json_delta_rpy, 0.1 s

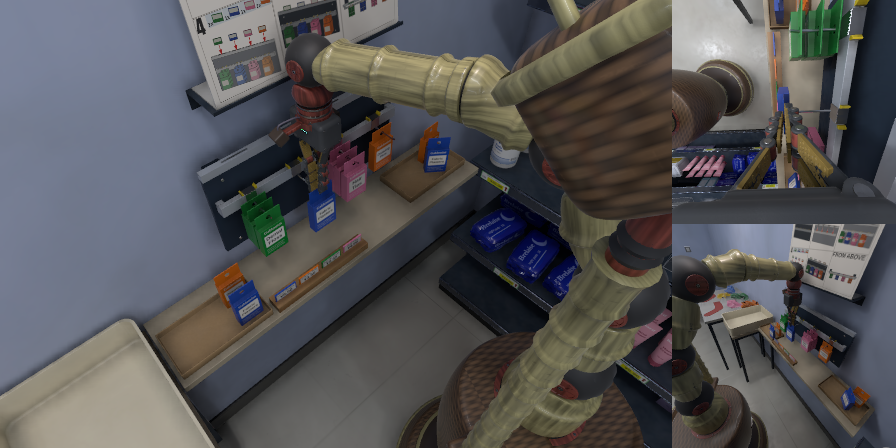R 489 328 277, 1 0 -100, 91 42 1, 1. Base. Camera -162 465 935, 62 -16 -77, -29 -96 -3

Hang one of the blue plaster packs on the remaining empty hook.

{"arm": {"position": {"x": 7.9, "y": 3.8, "z": -1.4}, "rotation": {"roll": 0.2, "pitch": -1.1, "yaw": 0.0}, "grip": 0.00}}
